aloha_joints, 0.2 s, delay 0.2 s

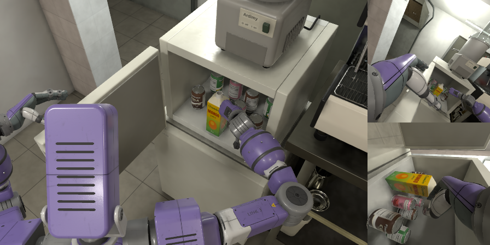R joints 58 79 -37 100 47 -34 -28, 584 -478 215, 56 -60 -57, 73 69 0, 13, tips 15 28 124, 15 67 125, 6 45 63, -10 43 56. L joints 73 26 7 122 80 -88 67, 453 107 474, -4 -94 -35, -98 10 -16, 96, tips 15 12 123, 21 -106 124, 4 -106 125, -13 -107 122. Torso joints 453. Camera -210 -175 1155, 63 -7 -77, -15 -99 -3
[1.267, 0.450, 0.120, 2.122, 1.398, -1.544, 1.163, 1.00, 0.015, 0.012, 0.123, 0.021, -0.106, 0.124, 0.004, -0.106, 0.125, -0.013, -0.107, 0.122, 1.019, 1.383, -0.647, 1.752, 0.812, -0.590, -0.486, 0.14, 0.015, 0.028, 0.124, 0.015, 0.067, 0.125, 0.006, 0.045, 0.063, -0.010, 0.043, 0.056, 0.453]

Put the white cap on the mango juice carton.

[1.267, 0.450, 0.120, 2.121, 1.398, -1.544, 1.163, 1.00, 0.015, 0.012, 0.123, 0.021, -0.106, 0.124, 0.004, -0.106, 0.125, -0.013, -0.107, 0.122, 1.248, 1.135, -0.633, 1.664, 0.737, -0.881, -0.557, 0.00, 0.016, 0.041, 0.121, 0.017, 0.053, 0.122, 0.006, 0.044, 0.063, -0.010, 0.043, 0.056, 0.453]
